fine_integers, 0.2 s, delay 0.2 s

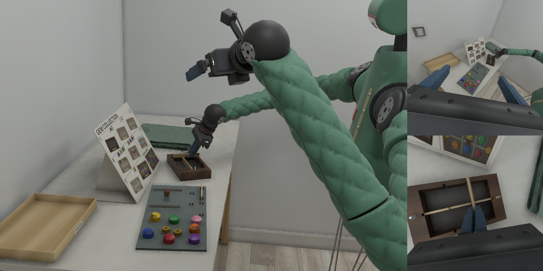R 736 -384 64, 46 -10 -88, 39 -87 31, 4. L 572 468 568, 50 -76 -41, -83 -56 2, 110. Base. Camera 477 1511 758, 10 -95 -30, -99 -12 3
73613,-38389,6371,27707,6842,6343,395,57216,46757,56758,20170,-10509,12791,11000,0,0,0

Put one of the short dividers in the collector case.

73511,-38418,5375,27703,6840,6359,0,57190,46755,56771,20166,-10513,12799,11000,5,1,0
